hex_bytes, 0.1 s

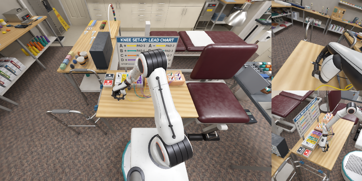R -161 815 476, -5 94 -34, -99 0 15, 0, tips 25 53 154, 26 79 156, 9 63 91, -14 59 81, -31 58 73. Base. Head 0 54. Camera 858, 0 81 58, 100 0 0

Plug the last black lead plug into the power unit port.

7D183277D86471E7E6FFF80B80D7F48097FF7F3800800800800800800800800800800800800800800
